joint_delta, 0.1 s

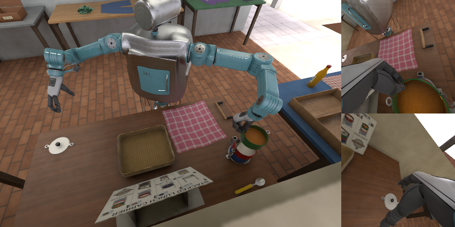R joints 28 68 1 125 64 -90 32, 440 -380 1076, 0 0 -100, 100 0 0, 96, tips 15 -12 123, 21 106 124, 4 106 125. L joints 68 91 -59 97 104 -96 -106, 342 532 1020, 16 37 -91, 35 84 40, 0, tips 16 -39 124, 22 -53 125, 5 -53 125. Torso joints 324. Base. Camera 826 274 1664, -60 -14 -79, -25 97 1

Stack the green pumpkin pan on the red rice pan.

R498500501500500500500500t500500500 L479504483509490541492500t501486494i499509497m500505497 B500500500
